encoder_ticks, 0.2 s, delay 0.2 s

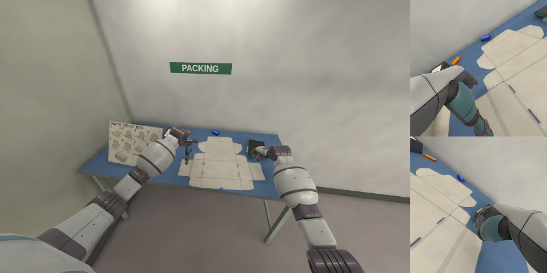R joints 46 13 -22 73 24 -60 0, 869 -131 865, 10 3 -99, 95 29 11, 0, tips 45 96 117, 40 136 150, 7 50 80. L joints 42 32 -23 86 26 -79 30, 772 337 884, -13 -3 -99, -97 -21 14, 119, tips 21 14 152, 30 -130 154, 6 -130 154. Torso joints 554. Base. Head 17 36. Camera 132 25 1551, 78 23 -58, 29 -96 0
2576,2197,1794,2876,2317,1370,2049,0,45,96,117,40,136,150,7,50,80,2530,2410,1781,3022,2340,1148,2387,119,21,14,152,30,-130,154,6,-130,154,554,0,0,2048,2237,2452

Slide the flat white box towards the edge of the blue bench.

2560,2184,1788,2822,2312,1435,2035,0,45,96,117,40,137,150,7,50,80,2509,2397,1775,2980,2323,1206,2382,119,21,13,152,30,-130,154,6,-130,154,554,0,0,2048,2236,2452
